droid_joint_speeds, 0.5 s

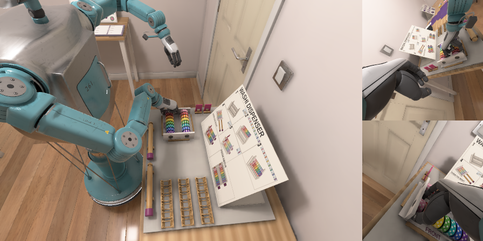R joints 58 7 -91 96 15 -78 92, 416 86 47, -2 16 -99, 100 9 0, 27, tips 16 18 124, 16 75 125, 6 45 63. L joints 67 84 -70 125 81 -42 -9, 430 293 215, 17 2 -99, -66 75 -9, 16, tips 16 -31 124, 24 -62 125, 6 -62 125. Torso joints 347. Base. Camera 470 -543 760, 1 63 -78, 100 2 4

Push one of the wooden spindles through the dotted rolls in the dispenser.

[0.06, 0.03, 0.00, 0.08, 0.06, -0.05, 0.01, 0.67, -0.002, -0.003, 0.000, -0.001, 0.003, 0.000, 0.000, -0.002, 0.020, 0.00, 0.00, 0.00, 0.00, 0.00, 0.00, 0.00, 0.83, 0.000, 0.000, 0.000, 0.000, 0.000, 0.000, 0.000, 0.000, 0.000, 0.001, 0.000, 0.000, 0.000]
